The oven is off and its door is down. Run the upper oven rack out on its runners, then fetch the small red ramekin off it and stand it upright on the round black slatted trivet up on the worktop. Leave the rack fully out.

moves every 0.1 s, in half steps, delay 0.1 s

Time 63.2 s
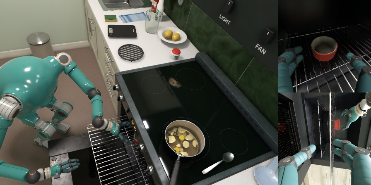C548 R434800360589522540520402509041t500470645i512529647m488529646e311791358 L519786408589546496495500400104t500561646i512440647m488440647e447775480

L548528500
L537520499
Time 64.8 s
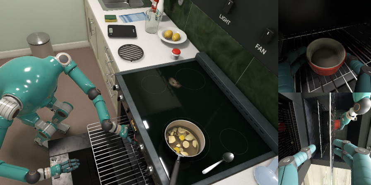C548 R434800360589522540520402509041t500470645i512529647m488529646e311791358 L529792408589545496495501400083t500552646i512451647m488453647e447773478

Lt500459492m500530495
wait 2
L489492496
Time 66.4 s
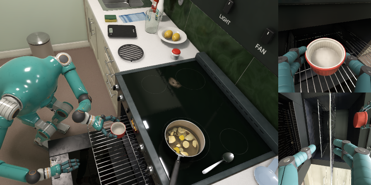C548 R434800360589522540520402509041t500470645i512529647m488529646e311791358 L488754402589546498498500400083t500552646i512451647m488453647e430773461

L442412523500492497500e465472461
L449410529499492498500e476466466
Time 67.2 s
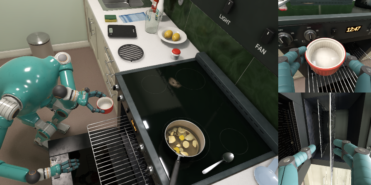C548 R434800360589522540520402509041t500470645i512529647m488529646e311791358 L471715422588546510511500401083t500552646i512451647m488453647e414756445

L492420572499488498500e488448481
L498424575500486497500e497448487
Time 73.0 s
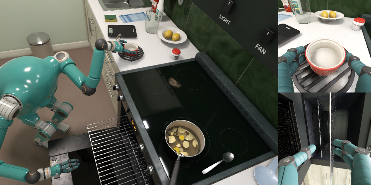C548 R434800360589522540520402509041t500470645i512529647m488529646e311791358 L505696519569546556563501422100t500560646i512442647m488444647e444735459

hold
Lt500499500
hold
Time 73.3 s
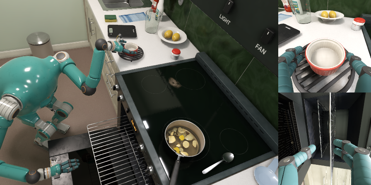C548 R434800360589522540520402509041t500470645i512529647m488529646e311791358 L505696519569546556563501422103t500561646i512441647m488441647e444735459

L496498498
L488490491
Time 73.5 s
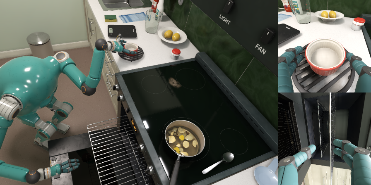C548 R434800360589522540520402509041t500470645i512529647m488529646e311791358 L505696519569546556563501422102t500560646i512441647m488441647e444735458

L477480483
L466470473
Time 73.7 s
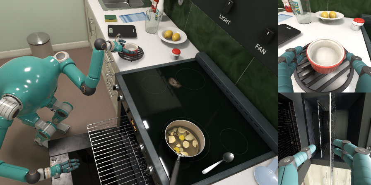C548 R434800360589522540520402509041t500470645i512529647m488529646e311791358 L503694517569545556563501422102t500560646i512441647m488441647e443733457

L456464466
L448456459
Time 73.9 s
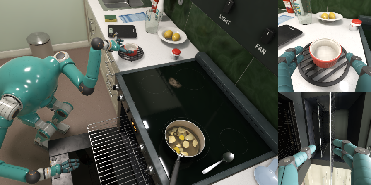C548 R434800360589522540520402509041t500470645i512529647m488529646e311791358 L498690514569546556563501422102t500560646i512441647m488441647e441731455

L446452456
L448454459
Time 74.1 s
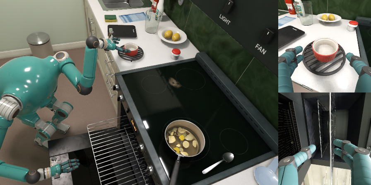C548 R434800360589522540520402509041t500470645i512529647m488529646e311791358 L492684509569545556563501422102t500560646i512441647m488441647e438727453

L453462466
L464470473
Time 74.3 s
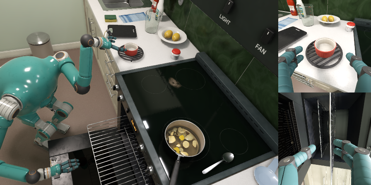C548 R434800360589522540520402509041t500470645i512529647m488529646e311791358 L487680505569545556563501422102t500560646i512441647m488441647e435724451

L475478481
L490490490
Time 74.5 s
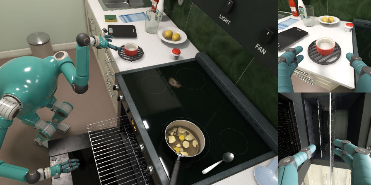C548 R434800360589522540520402509041t500470645i512529647m488529646e311791358 L484677502569546556563501422102t500560646i512441647m488441647e433722451

hold
hold
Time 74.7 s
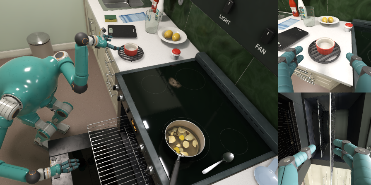C548 R434800360589522540520402509041t500470645i512529647m488529646e311791358 L483677502569546556563501422102t500560646i512441647m488441647e433721451

hold
hold
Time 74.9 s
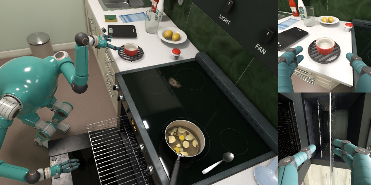C548 R434800360589522540520402509041t500470645i512529647m488529646e311791358 L483677502569546556563501422102t500560646i512441647m488441647e433721451

hold
hold
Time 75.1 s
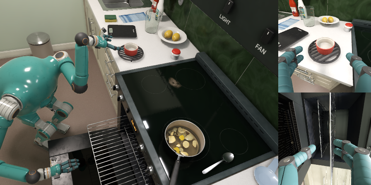C548 R434800360589522540520402509041t500470645i512529647m488529646e311791358 L483677502569546556563501422102t500560646i512441647m488441647e433721451

hold
hold
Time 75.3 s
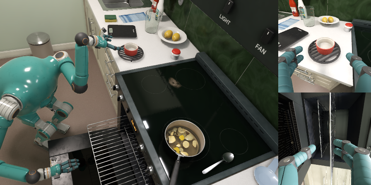C548 R434800360589522540520402509041t500470645i512529647m488529646e311791358 L483677502569546556563501422102t500560646i512441647m488441647e433721451

done
